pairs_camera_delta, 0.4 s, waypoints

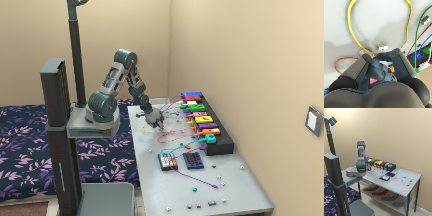R -8 118 2099, 44 64 63, 74 -66 14, 0, tips 0 21 128, 8 0 153, 0 -19 95, -7 0 153. Base. Camera 1115, 2 -89 -46

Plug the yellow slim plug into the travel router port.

position x=-11 y=-27 z=+50 rotation rx=-0.3 ry=+6.4 rz=+2.8 thumb thumb_x=+0 thumb_y=+6 thumb_z=-6 index index_x=-17 index_y=+0 index_z=-12 middle middle_x=+0 middle_y=-5 middle_z=+4 ring ring_x=+17 ring_y=+0 ring_z=-12 | base forward=+0 left=+0 turn_left=+0.0
